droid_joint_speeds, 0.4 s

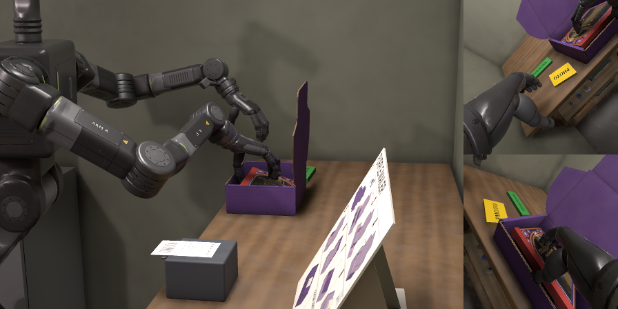R joints 56 -1 -67 81 16 -70 52, 530 149 903, 16 11 -98, 92 34 19, 70, tips 13 5 124, 21 89 125, 4 89 125, -12 90 122, -28 92 108. L joints 38 65 -25 87 81 -68 -20, 503 432 955, 0 0 -100, -89 46 0, 80, tips 15 1 124, 21 -94 126, 4 -94 125, -13 -95 121, -28 -96 107. Torso joints 318. Base. Camera 498 -1721 1398, -2 97 -22, 100 1 -2

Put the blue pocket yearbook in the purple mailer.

[0.02, 0.01, -0.07, -0.03, 0.05, 0.03, 0.06, 0.31, 0.001, 0.002, 0.002, 0.000, 0.000, 0.000, 0.000, 0.000, 0.000, 0.000, 0.000, 0.000, 0.000, 0.000, 0.000, 0.00, 0.00, 0.00, 0.00, 0.00, 0.00, 0.00, 0.16, 0.000, 0.000, 0.000, 0.000, 0.000, 0.000, 0.000, 0.000, 0.000, 0.000, 0.000, 0.000, 0.000, 0.000, 0.000, 0.000, 0.000, 0.000, 0.000]
